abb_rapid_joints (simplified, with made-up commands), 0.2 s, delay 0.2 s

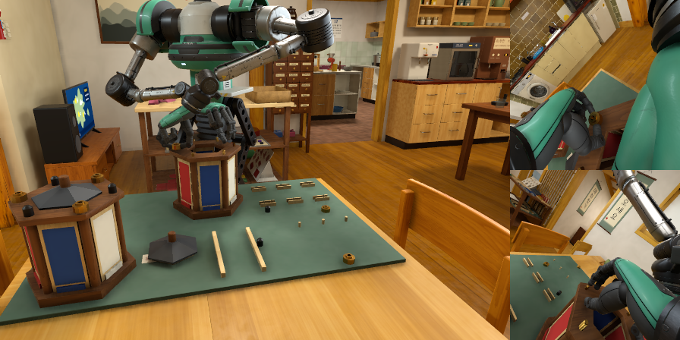R joints 38 13 -84 106 10 -34 32, 274 252 221, 16 47 -87, 29 82 50, 21, tips 15 26 126, 24 62 125, 6 62 125, -10 40 66, -21 39 60. L joints 80 65 -106 114 89 -33 -23, 395 150 196, 0 -1 -100, -42 91 -1, 11, tips 17 -28 107, 18 -64 108, 6 -45 63, -10 -43 56, -22 -42 51. Torso joints 372. Base. Camera 1122 775 468, -84 -42 -34, -45 89 0
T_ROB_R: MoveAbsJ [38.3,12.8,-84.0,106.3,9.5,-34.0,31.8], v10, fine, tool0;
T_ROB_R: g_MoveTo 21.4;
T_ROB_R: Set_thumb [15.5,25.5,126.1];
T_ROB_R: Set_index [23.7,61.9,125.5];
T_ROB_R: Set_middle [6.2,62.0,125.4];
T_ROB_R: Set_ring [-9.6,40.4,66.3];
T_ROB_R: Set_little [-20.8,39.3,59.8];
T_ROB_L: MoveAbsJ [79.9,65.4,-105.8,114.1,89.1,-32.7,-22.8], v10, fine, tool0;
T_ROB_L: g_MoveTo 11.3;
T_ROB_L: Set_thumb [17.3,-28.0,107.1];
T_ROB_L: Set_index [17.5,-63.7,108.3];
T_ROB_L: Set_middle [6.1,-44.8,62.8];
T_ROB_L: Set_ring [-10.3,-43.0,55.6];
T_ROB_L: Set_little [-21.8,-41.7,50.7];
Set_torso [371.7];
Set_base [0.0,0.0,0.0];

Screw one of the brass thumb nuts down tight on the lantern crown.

T_ROB_R: MoveAbsJ [37.9,12.9,-84.2,105.6,9.2,-33.5,31.7], v30, fine, tool0;
T_ROB_R: g_MoveTo 33.4;
T_ROB_R: Set_thumb [14.4,14.1,126.4];
T_ROB_R: Set_index [23.8,62.0,125.5];
T_ROB_R: Set_middle [6.2,62.1,125.4];
T_ROB_R: Set_ring [-9.7,40.6,66.2];
T_ROB_R: Set_little [-21.3,38.8,59.6];
T_ROB_L: MoveAbsJ [79.3,64.8,-104.8,112.3,94.8,-34.3,-31.1], v40, fine, tool0;
T_ROB_L: g_MoveTo 0.0;
T_ROB_L: Set_thumb [17.3,-37.0,103.1];
T_ROB_L: Set_index [20.5,-50.7,101.3];
T_ROB_L: Set_middle [6.1,-44.8,62.7];
T_ROB_L: Set_ring [-10.5,-43.3,55.4];
T_ROB_L: Set_little [-21.4,-41.7,50.7];
